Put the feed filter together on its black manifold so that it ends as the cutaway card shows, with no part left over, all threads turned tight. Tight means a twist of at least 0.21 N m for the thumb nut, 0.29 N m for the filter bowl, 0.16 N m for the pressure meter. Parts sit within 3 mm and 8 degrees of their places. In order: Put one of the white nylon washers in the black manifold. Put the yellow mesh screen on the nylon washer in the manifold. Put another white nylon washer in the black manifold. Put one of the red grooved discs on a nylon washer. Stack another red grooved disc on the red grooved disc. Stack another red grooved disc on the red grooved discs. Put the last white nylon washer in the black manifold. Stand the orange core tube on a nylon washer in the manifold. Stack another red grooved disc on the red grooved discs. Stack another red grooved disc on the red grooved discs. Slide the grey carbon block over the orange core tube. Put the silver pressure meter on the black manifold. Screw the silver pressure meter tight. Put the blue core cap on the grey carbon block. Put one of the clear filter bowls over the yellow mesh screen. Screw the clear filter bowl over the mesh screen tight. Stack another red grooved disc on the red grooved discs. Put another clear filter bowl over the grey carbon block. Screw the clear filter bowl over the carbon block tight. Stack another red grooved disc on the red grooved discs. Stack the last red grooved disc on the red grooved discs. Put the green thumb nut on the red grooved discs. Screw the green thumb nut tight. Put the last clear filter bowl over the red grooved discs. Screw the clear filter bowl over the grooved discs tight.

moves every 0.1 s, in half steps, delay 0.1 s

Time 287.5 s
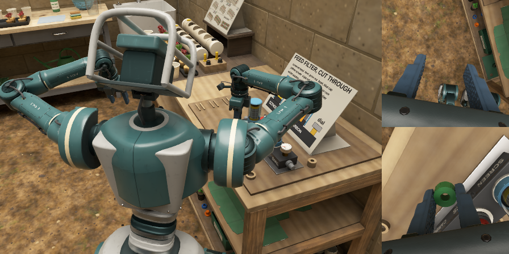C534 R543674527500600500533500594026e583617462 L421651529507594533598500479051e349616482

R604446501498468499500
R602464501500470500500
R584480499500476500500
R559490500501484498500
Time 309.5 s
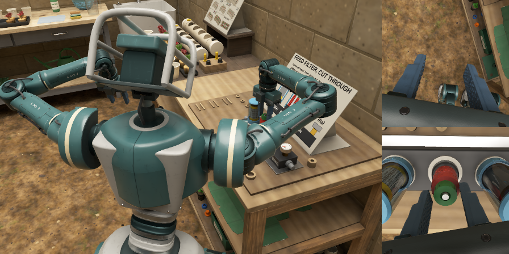C534 R566673526501600500570500429037e588617454 L421651529507594533598500479051e349616482

R502500501500376500500
R500500500500376500500
R500500500500378500500e501502498
R499500502500380500500
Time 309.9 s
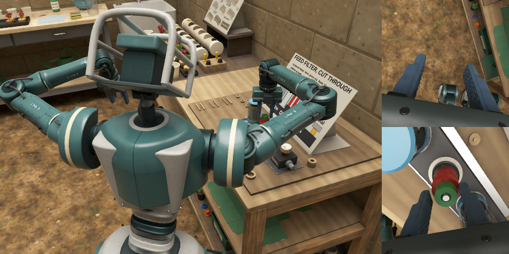C534 R566673526500600500599500510037e588619454 L421651529507594533598500479051e349616482

R499500502500378500500
R500500500500378500500
R501500498500378500500
R500500500500378500500e501500498
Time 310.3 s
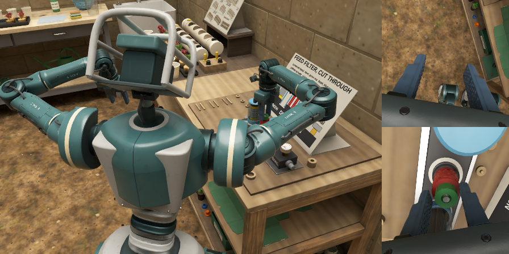C534 R566673526500600500556500583037e589620454 L421651529507594533598500479051e349616482

R500500500500378500500
R500498500500378500500
R500502500500378500500
R500500500500380500500
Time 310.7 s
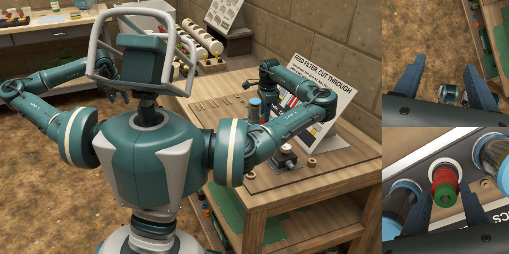C534 R566673526500600500471500596037e589621454 L421651529507594533598500479051e349616482

R500500500500378500500
R500500500500378500500e499498502
R500500500500378500500
R500500500500382500500
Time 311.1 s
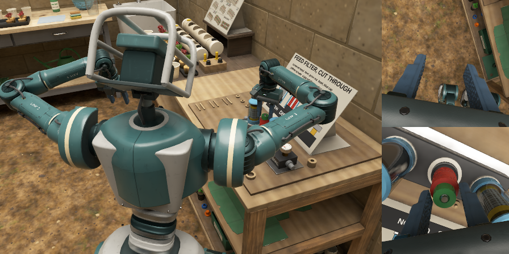C534 R566673526500600500408500539037e589621454 L421651529507594533598500479051e349616482

R500500500500416500500
hold
hold
R500500500500500500500
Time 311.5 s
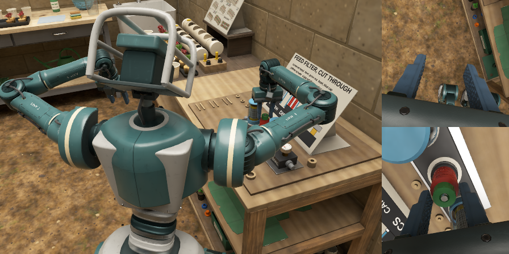C534 R566673526499600500400499491037e589622454 L421651529507594533598500479051e349616482

hold
R500500500500500500480
hold
hold
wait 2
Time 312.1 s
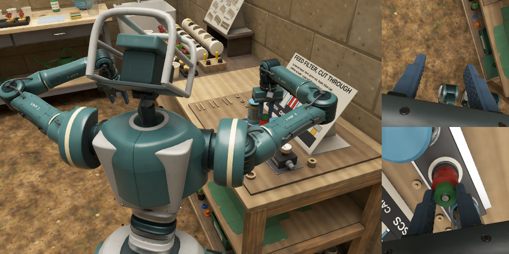C534 R566673526500600500400500492026e589622454 L421651529507594533598500479051e349616482

hold
R498500499500548500500
R498500499500598500500
R498500499500622500500e499494502
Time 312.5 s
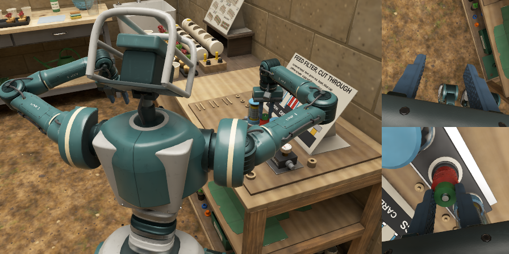C534 R566673526500600500403500525026e589622454 L421651529507594533598500479051e349616482

R498500499500622500500
R497500501500622500500
R497500501500622500500e498490499
R497500501500622500500
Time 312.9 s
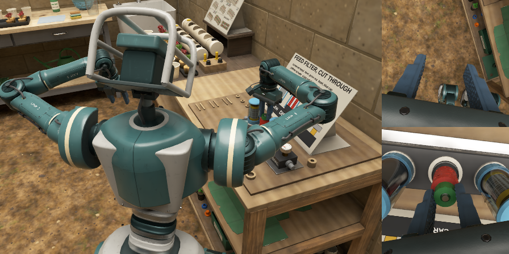C534 R566673526500600500457500590026e589620454 L421651529507594533598500479051e349616482

R497500501500624500500
R497500501500622500500
R497500501502622501500
R497500501502620501500e500490496
